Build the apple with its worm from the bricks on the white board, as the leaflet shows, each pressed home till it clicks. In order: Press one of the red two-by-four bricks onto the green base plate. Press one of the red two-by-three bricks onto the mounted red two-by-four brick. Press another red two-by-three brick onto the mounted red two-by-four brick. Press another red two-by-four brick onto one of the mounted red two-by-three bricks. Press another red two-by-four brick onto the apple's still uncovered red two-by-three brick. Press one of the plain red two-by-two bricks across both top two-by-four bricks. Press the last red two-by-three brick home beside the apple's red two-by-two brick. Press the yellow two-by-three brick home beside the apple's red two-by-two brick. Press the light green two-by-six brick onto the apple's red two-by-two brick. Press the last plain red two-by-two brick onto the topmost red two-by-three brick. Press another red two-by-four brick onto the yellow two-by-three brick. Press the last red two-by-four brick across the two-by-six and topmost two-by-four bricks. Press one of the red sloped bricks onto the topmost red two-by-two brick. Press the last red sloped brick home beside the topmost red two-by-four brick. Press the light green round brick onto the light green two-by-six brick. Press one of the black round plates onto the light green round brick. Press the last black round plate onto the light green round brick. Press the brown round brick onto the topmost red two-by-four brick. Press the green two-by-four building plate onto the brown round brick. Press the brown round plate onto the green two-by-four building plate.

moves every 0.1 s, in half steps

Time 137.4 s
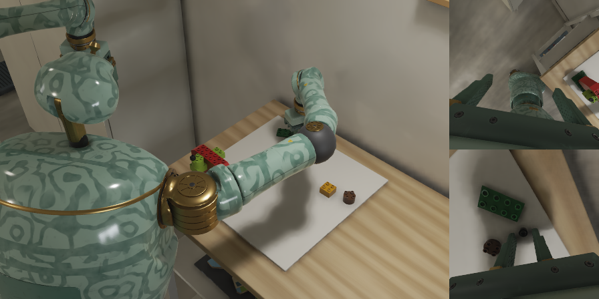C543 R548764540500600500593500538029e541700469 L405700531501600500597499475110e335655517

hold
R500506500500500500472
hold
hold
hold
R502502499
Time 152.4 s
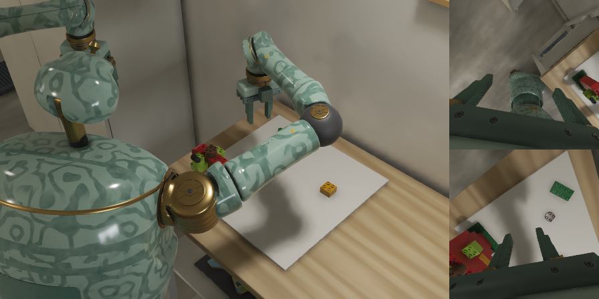C543 R516732532499600500588501548043e542683464 L405700531501600500597499475110e335655517

R577552576501414497500
R574558571502416499500
R570564566502420499500
R559570558502432499500
R548572548502444499500
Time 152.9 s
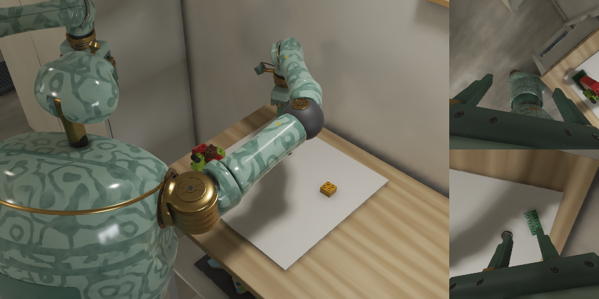C543 R535748549499600499535501594043e535689477 L405700531501600500597499475110e335655517

R530560530502466499500
R513540514502484499500
R502522504
hold
R499502498
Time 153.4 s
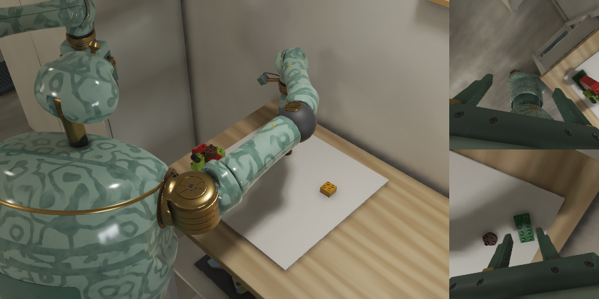C543 R537756552499600500524500597043e531694481 L405700531501600500597499475110e335655517

hold
hold
hold
R500518500
R500534500
R500538500
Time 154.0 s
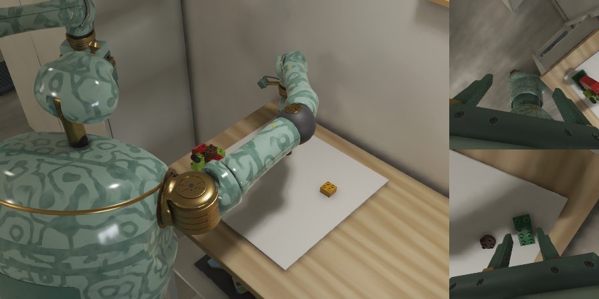C543 R538759552500600500524500597043e531696481 L405700531501600500597499475110e335655517

R500530500502500499494
R500518500
R499508498
hold
R499504498500500500463
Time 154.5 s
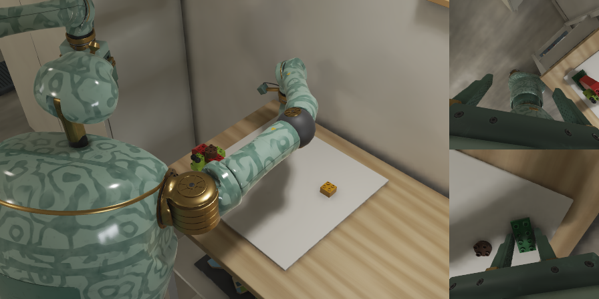C543 R538764552500600501524499597037e531699481 L405700531501600500597499475110e335655517

hold
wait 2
R501500497
R501484497
R501458497
R498418496
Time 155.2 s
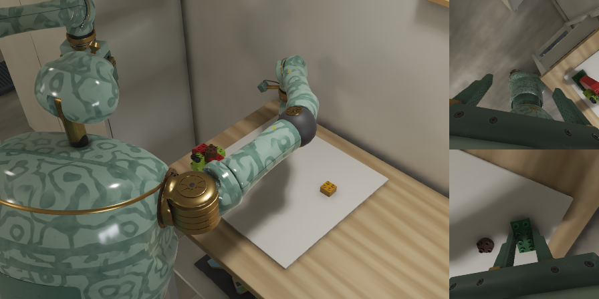C543 R538760552500600501524499597030e532696481 L406700531501600500597499475110e335655517

R490394489498502501500
R466402466498510501500
R440418440499520498500
R426436425499524498500
R419446419498524501500
